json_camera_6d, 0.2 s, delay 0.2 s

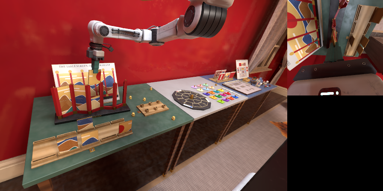R -284 -144 770, -19 89 41, 73 41 -55, 4. Base. Camera 570, 13 -87 -47
{"arm": {"position": [-0.284, -0.144, 0.770], "rotation": [0.654, -0.190, 0.732, 0.731, 0.407, -0.547], "gripper": 0.004}, "base": [0.000, 0.000, 0.000]}

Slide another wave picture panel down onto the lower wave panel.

{"arm": {"position": [-0.288, -0.133, 0.773], "rotation": [0.666, -0.237, 0.707, 0.730, 0.404, -0.551], "gripper": 0.000}, "base": [0.000, 0.000, 0.000]}
